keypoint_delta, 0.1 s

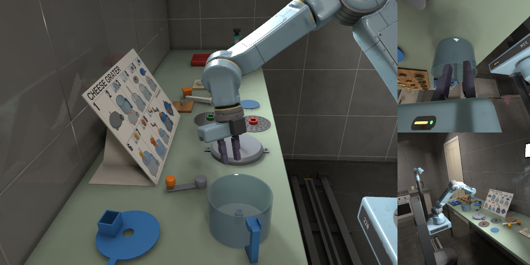R 70 415 624, 13 95 -27, 89 1 46, 22. Base. Camera 536, -2 49 87, 100 4 0

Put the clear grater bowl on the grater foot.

R543480446488509538482509548 B500500500
